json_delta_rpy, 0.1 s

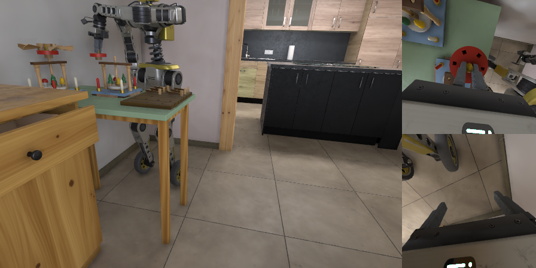R -143 -290 469, -7 5 -100, 6 -100 -5, 110. L 352 -128 1008, 5 -21 -98, -98 -22 0, 14. Base. Camera 1265 1021 1032, -83 -42 -36, -47 88 4

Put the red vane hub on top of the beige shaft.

{"left": {"position": {"x": 1.5, "y": 23.5, "z": 10.5}, "rotation": {"roll": -0.1, "pitch": -0.1, "yaw": -4.4}, "grip": 0.00}}
